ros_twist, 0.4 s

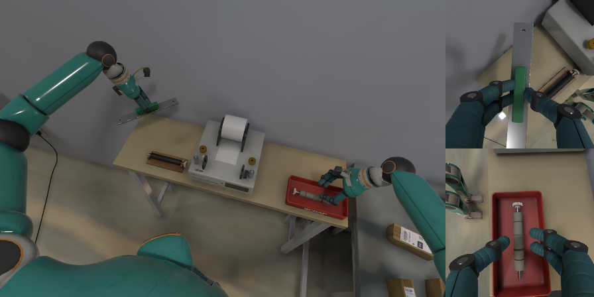R 510 -360 868, 5 42 -91, 100 0 5, 28, tips 0 -23 145, 12 22 146, -12 23 146. L 594 307 969, 21 -20 -96, -69 -72 0, 9, tips 0 13 145, 12 -14 147, -12 -14 146. Base. Camera 107 -89 1586, 54 12 -84, 27 -96 4

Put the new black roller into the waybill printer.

right_twist: {linear: {x: -0.013, y: 0.138, z: 0.164}, angular: {x: -0.06, y: -0.06, z: -0.01}}
right_gripper: {position: 0.039}
right_thumb: {thumb_x: 0.000, thumb_y: -0.005, thumb_z: 0.000}
right_index: {index_x: 0.000, index_y: 0.005, index_z: 0.000}
right_middle: {middle_x: 0.000, middle_y: 0.006, middle_z: 0.000}
left_twist: {linear: {x: 0.000, y: 0.000, z: 0.000}, angular: {x: 0.00, y: 0.00, z: 0.00}}
left_gripper: {position: 0.000}
left_thumb: {thumb_x: 0.000, thumb_y: 0.000, thumb_z: 0.000}
left_index: {index_x: 0.000, index_y: 0.000, index_z: 0.000}
left_middle: {middle_x: 0.000, middle_y: 0.000, middle_z: 0.000}
cmd_vel: {linear: {x: 0.000, y: 0.000}, angular: {z: 0.000}}
